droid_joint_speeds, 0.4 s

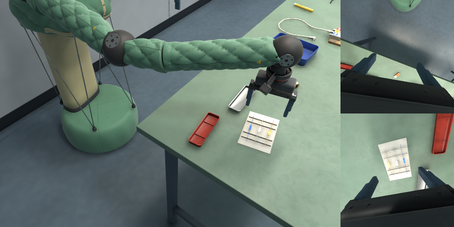R joints 79 17 -55 39 58 -101 -77, 1087 -273 119, -1 0 -100, -100 -4 1, 110. L joints 98 33 -82 116 101 -98 84, 641 21 268, 0 0 -100, 0 100 0, 110. Torso joints 588. Camera 1122 -989 751, -34 61 -71, 88 47 -1

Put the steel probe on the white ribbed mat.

done
